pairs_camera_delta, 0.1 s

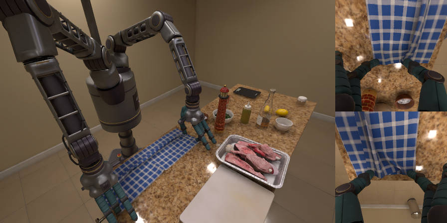R -278 413 763, 6 84 54, 70 35 -62, 116, tips 0 -75 232, 37 164 207, 0 69 235, -37 164 207. L 161 161 1108, 5 83 55, -71 -36 61, 83, tips 0 57 232, 37 -159 211, 0 -54 234, -37 -157 213. Camera 1679, -6 -84 -53

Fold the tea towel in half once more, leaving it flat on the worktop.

R: position x=-2 y=+3 z=+5 rotation rx=+1.0 ry=-0.6 rz=+0.9 grip=+25 thumb thumb_x=+0 thumb_y=-10 thumb_z=+0 index index_x=+0 index_y=+0 index_z=+0 middle middle_x=+0 middle_y=+20 middle_z=+0 ring ring_x=+0 ring_y=+0 ring_z=+0 | L: position x=-2 y=+1 z=+4 rotation rx=+0.4 ry=-0.1 rz=+0.3 grip=+13 thumb thumb_x=+0 thumb_y=+8 thumb_z=+0 index index_x=+0 index_y=-2 index_z=-2 middle middle_x=+0 middle_y=-11 middle_z=+1 ring ring_x=+0 ring_y=-6 ring_z=-6
